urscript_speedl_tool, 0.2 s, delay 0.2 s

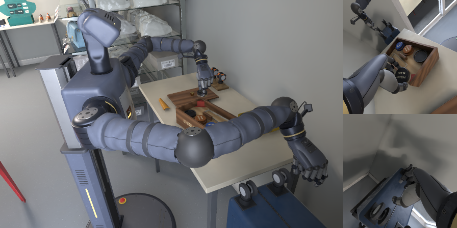R 369 580 525, 0 100 0, 56 0 -83, 30, tips 15 16 124, 15 78 126, 6 44 74, -10 40 66, -22 39 60. L 121 585 1125, 1 100 -3, -18 3 98, 31, tips 15 -15 124, 16 -77 125, 6 -45 63, -10 -42 56, -22 -41 51. Base. Camera 727, -3 53 84, 100 6 0

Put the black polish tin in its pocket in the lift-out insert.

speedl(in_tool([0.000, 0.000, 0.000, 0.00, 0.00, 0.00]), a=5) # right
rq_move(174) # right
set_thumb([0.000, 0.000, 0.000]) # right
set_index([0.000, 0.000, 0.000]) # right
set_middle([0.000, 0.000, 0.000]) # right
set_ring([0.000, 0.000, 0.000]) # right
set_little([0.000, 0.000, 0.000]) # right
speedl(in_tool([0.129, -0.146, 0.038, 0.02, 0.02, 0.59]), a=5) # left
rq_move(213) # left
set_thumb([0.000, 0.000, 0.000]) # left
set_index([0.000, 0.000, 0.000]) # left
set_middle([0.000, 0.000, 0.000]) # left
set_ring([0.000, 0.000, 0.000]) # left
set_little([0.000, 0.000, 0.000]) # left
set_base([0.000, 0.000, 0.00])
